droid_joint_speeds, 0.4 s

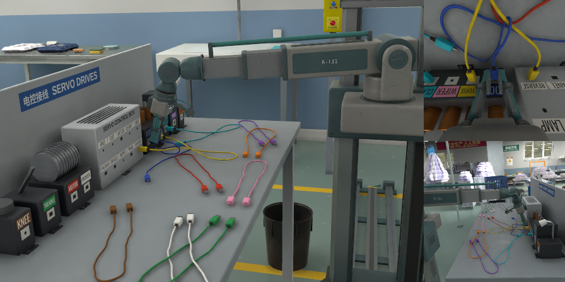R joints 78 87 98 102 -4 -71 13, 191 -708 55, 0 -28 -96, 100 1 0, 14. Torso joints 634. Base. Camera 1686 -49 537, -91 -29 -30, -29 96 -4

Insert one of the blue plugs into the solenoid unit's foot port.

[0.00, 0.00, 0.003, 0.002, 0.00, 0.03, 0.00, 1.00, 0.000, 0.000, 0.000, 0.000]
